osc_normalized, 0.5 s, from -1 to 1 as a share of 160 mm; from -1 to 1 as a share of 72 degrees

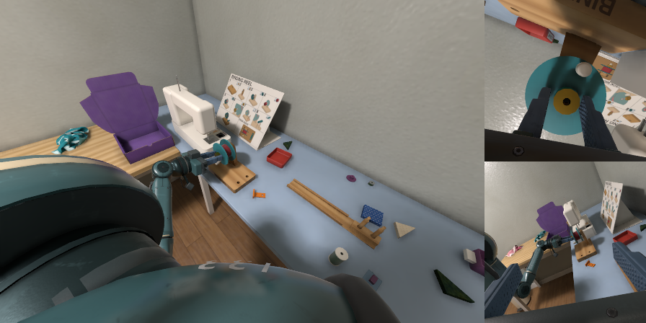R 363 -256 354, 24 97 -7, 93 -25 -27, 110. L 464 396 110, 93 -30 -20, 28 95 -14, 36. Base. Head 32 43. Camera 100 44 537, 62 39 -68, 53 -85 0

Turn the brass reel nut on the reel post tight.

[0.000, 0.000, 0.000, 0.000, 0.000, 0.000, -1.00, 0.003, 0.011, -0.006, -0.643, 0.185, -0.023, 0.34, 0.000, 0.000, 0.000, 0.000, 0.000]
